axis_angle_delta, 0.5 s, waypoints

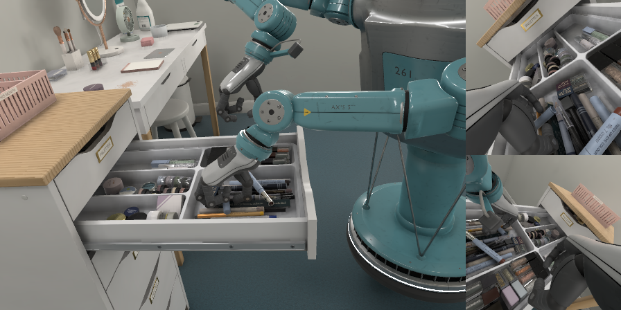R 550 -217 116, 3 8 -100, 94 -35 0, 13, tips 17 27 106, 18 67 107, 6 44 74. L 695 -109 19, -1 -2 -100, -87 49 0, 13, tips 17 -27 106, 17 -67 107, 6 -43 71. Camera 981 335 449, -50 -70 -51, -77 63 -11

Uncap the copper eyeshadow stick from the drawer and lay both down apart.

right position: -0.1 0.0 0.0; gripper: 1.4; thumb: 0.0 0.0 0.0; index: 0.0 0.0 0.0; middle: 0.0 0.0 -0.1
left position: 0.0 0.0 1.1; rotation: -0.15 0.80 0.58 0.6; gripper: 1.2; thumb: 0.0 0.0 0.0; index: 0.0 0.1 0.1; middle: 0.0 0.0 0.2
